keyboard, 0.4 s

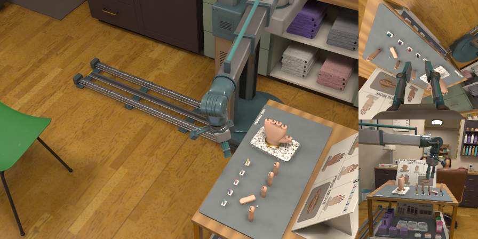R 79 1209 929, 17 99 0, -20 3 98, 33. Base. Camera 2165, -5 75 66, 100 7 0

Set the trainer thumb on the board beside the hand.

> d32 f64 s62 i3 q4 l6
